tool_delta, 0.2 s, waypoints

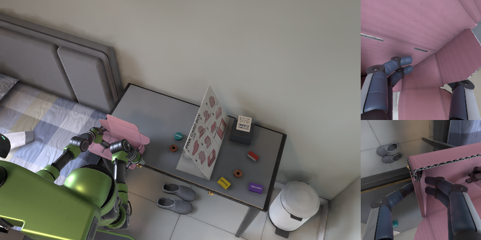R -233 1586 785, -10 93 37, -88 -25 40, 18, tips 0 -20 141, 12 15 143, -12 14 143. L -369 1598 915, 64 74 22, -11 -20 97, 39, tips 0 32 145, 12 -25 142, -12 -23 146. Base. Camera 1633, 1 84 55, 100 -1 0

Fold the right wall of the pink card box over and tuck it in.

R503498510502502499482t500511498i500496499m500496499 L514499508497504504485t500491499i500499504m500499500 B500500500
